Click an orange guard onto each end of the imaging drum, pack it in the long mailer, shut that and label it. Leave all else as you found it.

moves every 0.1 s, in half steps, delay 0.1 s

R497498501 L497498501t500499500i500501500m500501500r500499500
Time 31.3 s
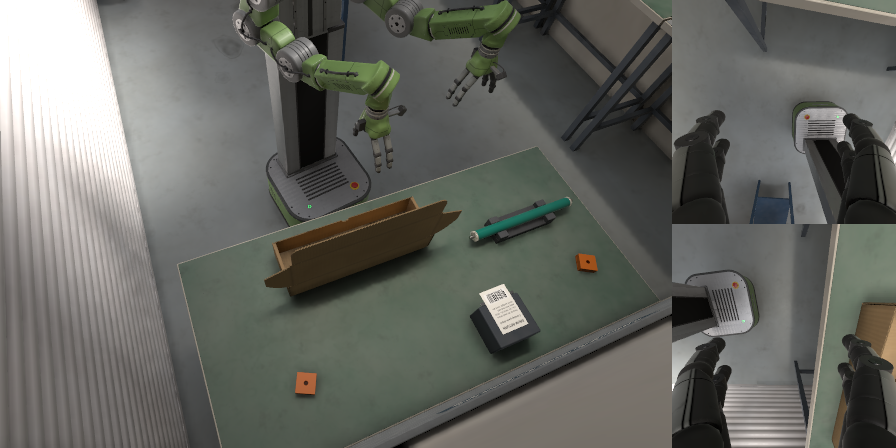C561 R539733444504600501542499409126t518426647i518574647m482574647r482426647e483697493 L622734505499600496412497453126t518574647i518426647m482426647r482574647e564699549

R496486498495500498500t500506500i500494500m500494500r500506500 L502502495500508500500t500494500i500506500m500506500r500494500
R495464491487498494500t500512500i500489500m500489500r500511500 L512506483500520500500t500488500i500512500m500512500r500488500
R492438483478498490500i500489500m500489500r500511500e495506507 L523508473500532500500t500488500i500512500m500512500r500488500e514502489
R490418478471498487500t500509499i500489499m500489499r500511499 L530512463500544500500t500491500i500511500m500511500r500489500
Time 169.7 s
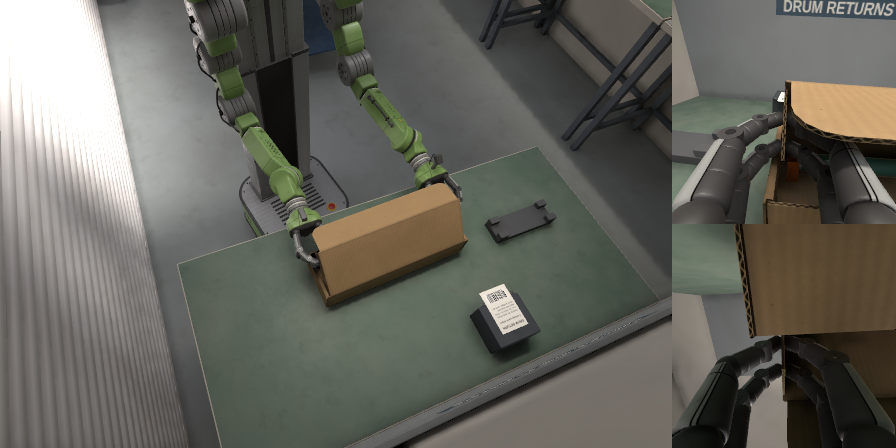C561 R501737354538508408592497538000t519492646i518506646m482505647r482492647e436729478 L592737395545508411411497455000t519508647i518493646m482493647r482507647e527723518

Lt500501500i500499500m500499500r500501500
Lt500502500i500498500m500498500r500502500
Lt500502500r500502500
Lt500505500i500495500m500494500r500507500
L499500502i500494500m500494499r500506500
Lt500504500i500494500m500494499
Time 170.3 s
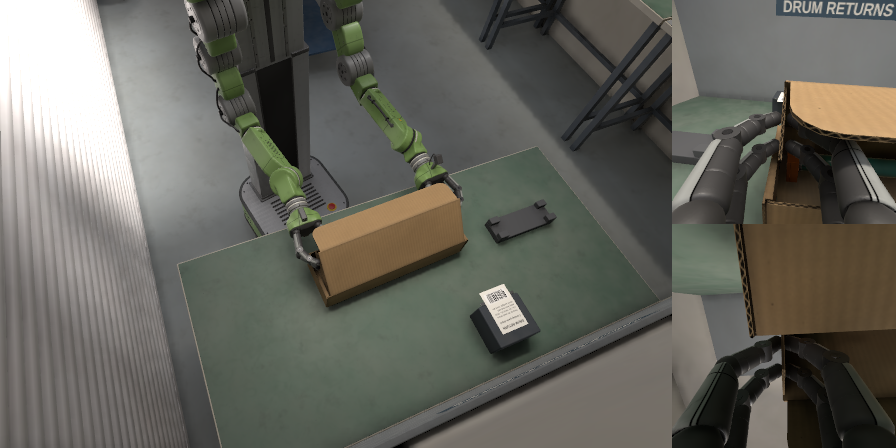C561 R501737354538508408592497538000t519492646i518506646m482505647r482492647e436729478 L592737395545508411411497455006t518511647i518490646m482488648r482510647e527723518

Li500497500m500497499
L498498505t500502500i500498500r500503500
L489498526t500507500i500493500m500494500r500508500
L480498550t500512500i500489500m500490500r500512500
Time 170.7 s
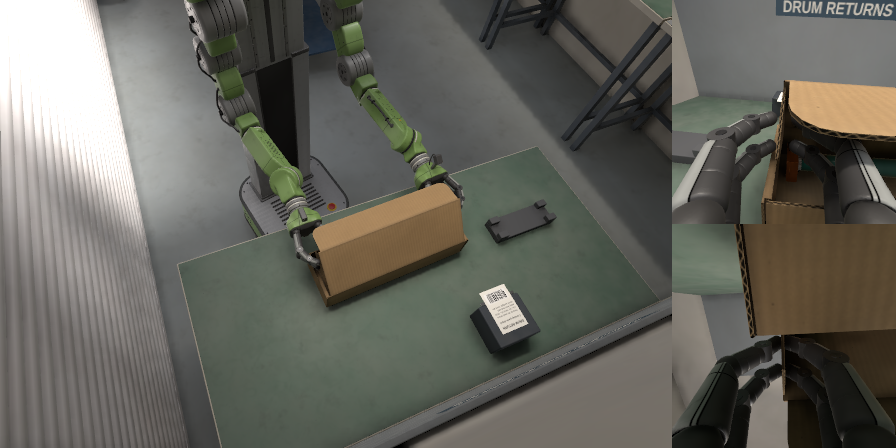C561 R501737354538508408592497538000t519492646i518506646m482505647r482492647e436729478 L592737396545508411411497455015t518515647i518484646m482483646r482515647e527723518

L468496578
L462492592503502499500
L460484592511506494500i500497500
L460476576523514488500
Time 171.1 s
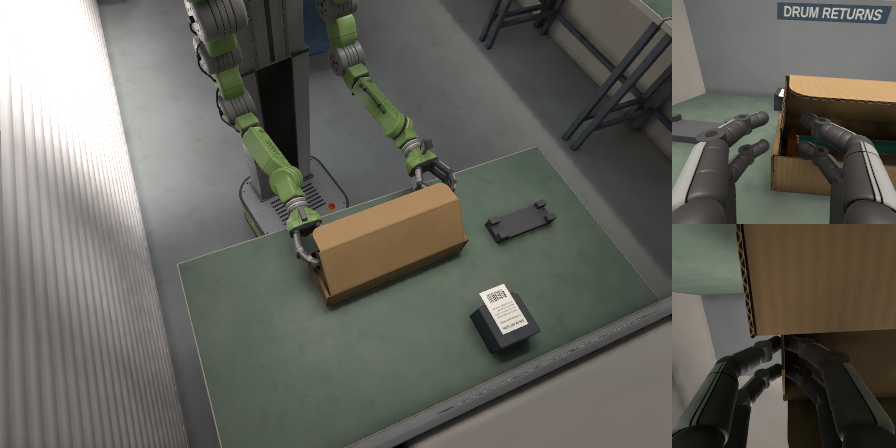C561 R501737354538507408592497538000t519492646i518506646m482505647r482492647e436729478 L586737411544509411410497455036t518526647i518474646m482474647r482526647e518724532

L459466539532522481500
Rm500480490r500521489 L459456504537530475500
L454452480540534474500
R498502499 L447452466540534474500
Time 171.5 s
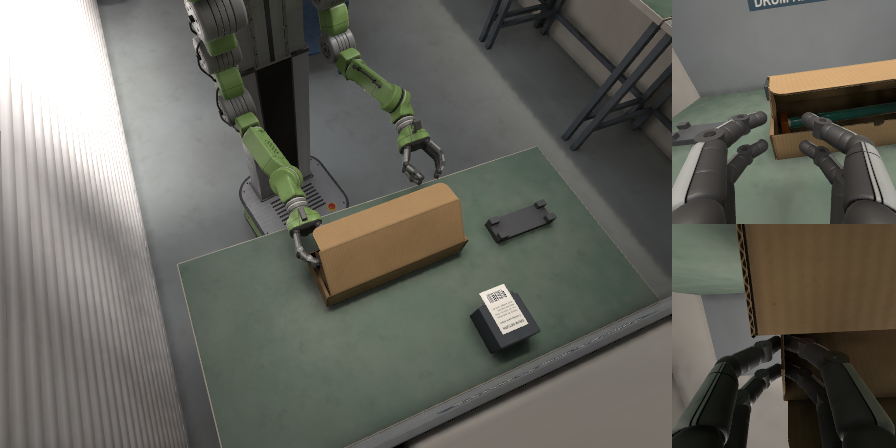C561 R501737355538508408592497538000t519492646i518506646m482506647r482492647e436729477 L575729419530527409406521475038t518527647i518473646m482473646r482527647e514720539

L444450462540532469500
L444448462538530464500
L443450460533528460500
L445450456527528457500
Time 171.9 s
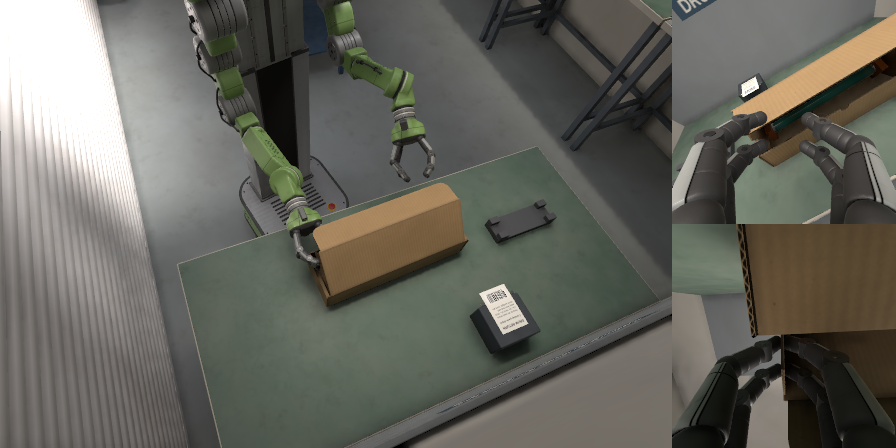C561 R501737355538508408593497538000t519492646i518506646m482506647r482492647e436729477 L563719411519547414412546506038t518527647i518473646m482473646r482527647e521715529

L445456447522530455500
L445462436522532455500
L444472423527532459500
L446480415533530464500
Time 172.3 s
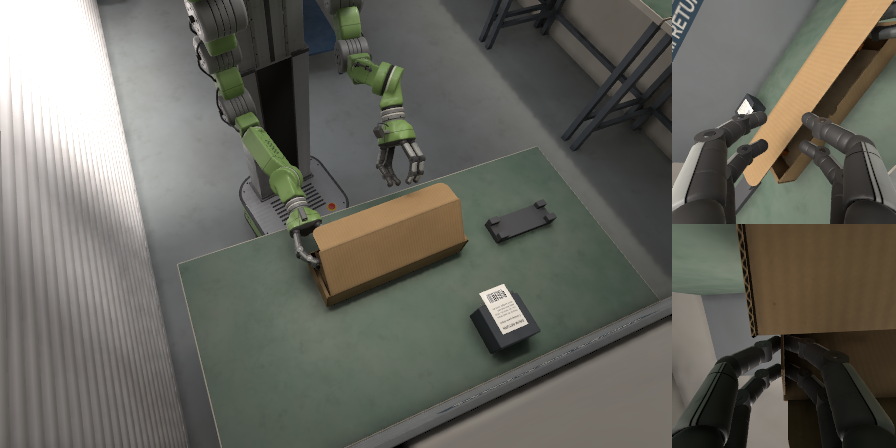C561 R501737355538508408593497538000t519492646i518506646m482506647r482492647e436729477 L552712400518555419432567530038t518527647i518473646m482473646r482527647e524712518

L456488426540524469500
L469496442544520474500
L481512459542516475500
L489526471536512479500
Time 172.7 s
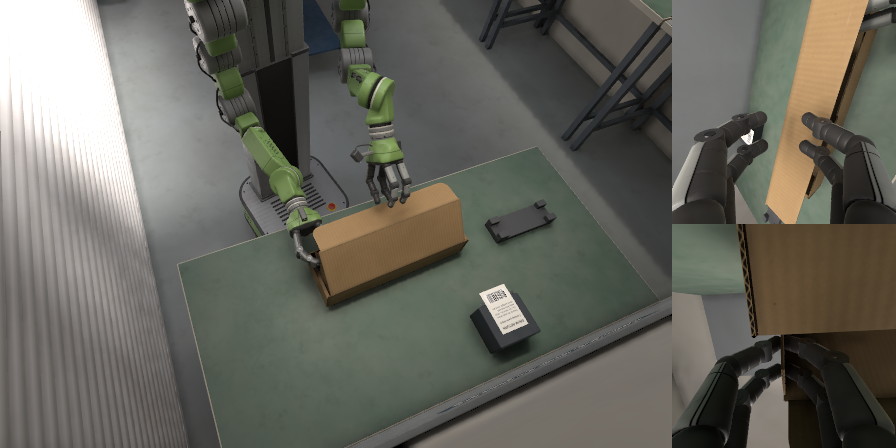C561 R501737354538508408593497538000t519492646i518506646m482506647r482492647e436729478 L543710384519573434457567561038t518527647i518473646m482473646r482527647e525701493

L496538483521506487500
L501542492
L503528499500500500500
L502510501
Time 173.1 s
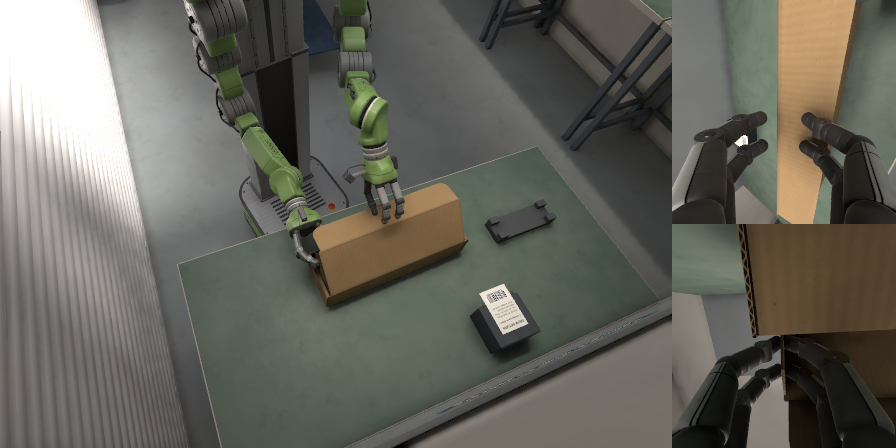C561 R501737354538508408592497538000t519492646i518506646m482506647r482493647e436729478 L542718380524581446467559574037t518526646i518473646m482473646r482527647e523697484

hold
hold
Lt500502500
Ri500482491m500480490
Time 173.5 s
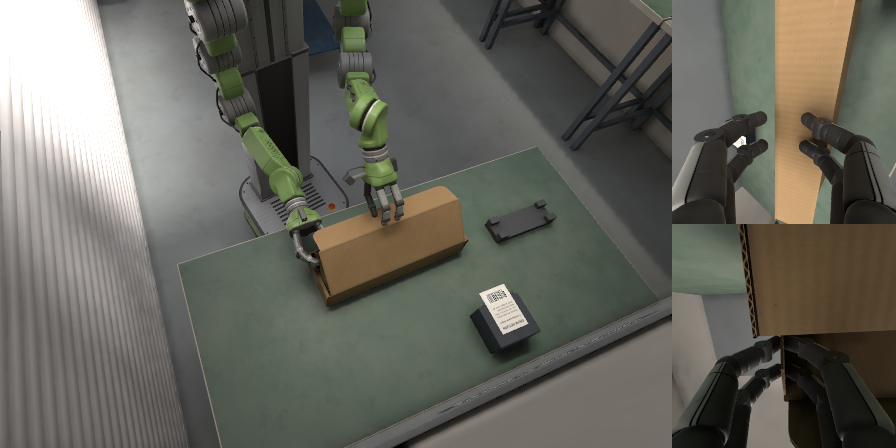C561 R501737354538508408592497538000t519492646i518506646m482506647r482493647e436729477 L542718380524581446467559574037t519526646i518473646m482473646r482527647e524698484

Rt500498501i500497499m500496498r500505498 Lt500502501r500501500
Rt500462506i500532506m500535506r500467506
Rt500431498i500573498m500571498r500430498
Rt500418482i500586488m500585486r500413484
Rt500442476i500568478m500564479r500432477
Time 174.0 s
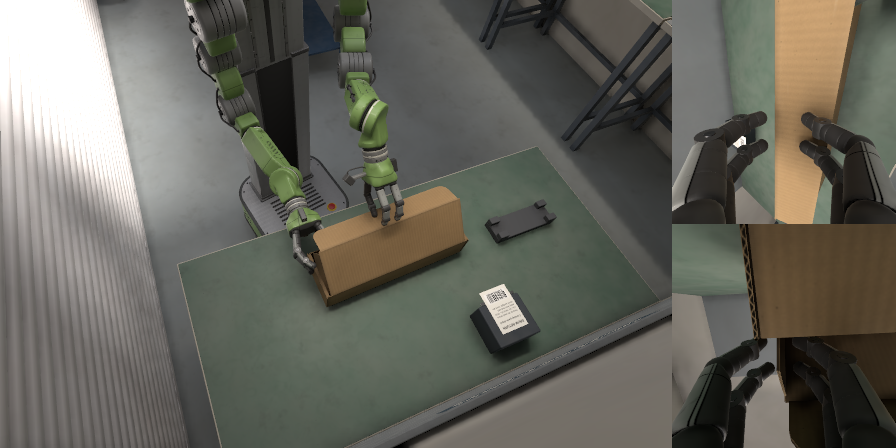C561 R501737354538508408593497538056t519459653i518531652m482533653r482467653e436729477 L542719380524581446467559574038t519526647i518473646m482473647r482527647e524698484

Rt500471482i500537480m500535482 Lt500502500
Rt500489491i500517487m500520486r500485489
Rm500514489r500494495
Ri500504497m500510491
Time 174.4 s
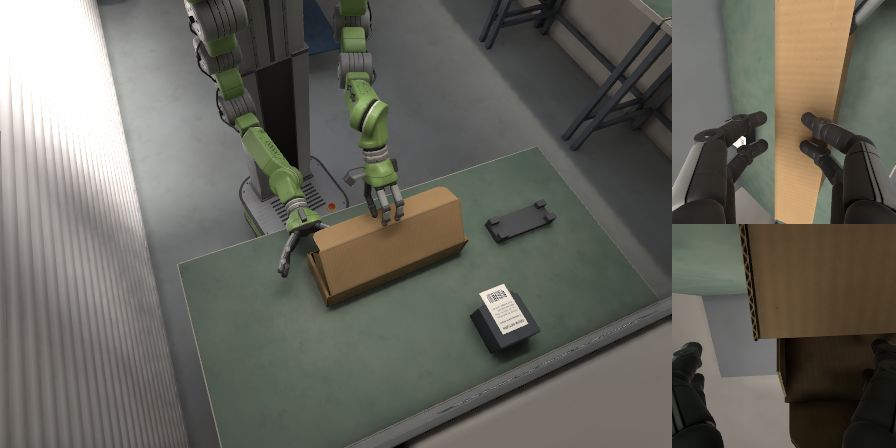C561 R501737354538508408593497538126t519406634i518599632m482597633r482400631e436729477 L542719380524581446467559574038t519527646i518473646m482473646r482527647e524698484

Rt500498497m500507494
Rm500504496
Lt499503501
Rm500499500
Rm500499500 Lr500499500
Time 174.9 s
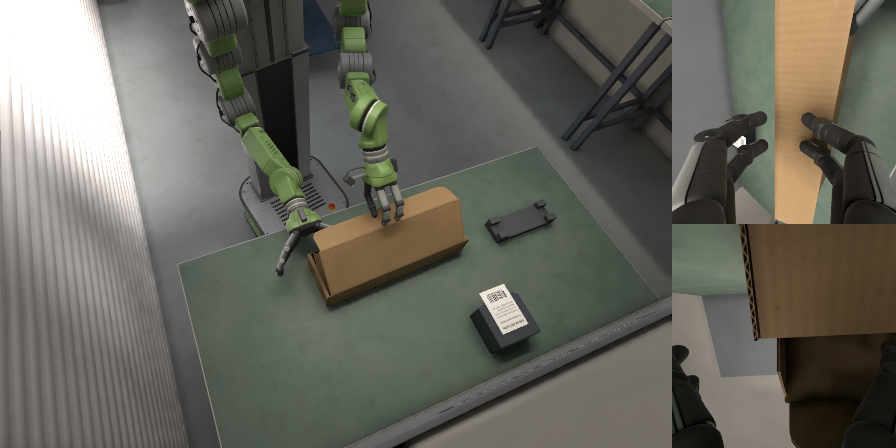C561 R501737354538508408593497538126t519399627i518603628m482605626r482398629e436729477 L542719380524581446467559574038t518527646i518473646m482473646r482527647e524698485

hold
Lt500503501r500499500
R498500505502498501500t500503502i500496502m500498501r500503502 Lr500501500
R488502521505492504500t500508507i500490506m500491505r500510506 Lr500501500
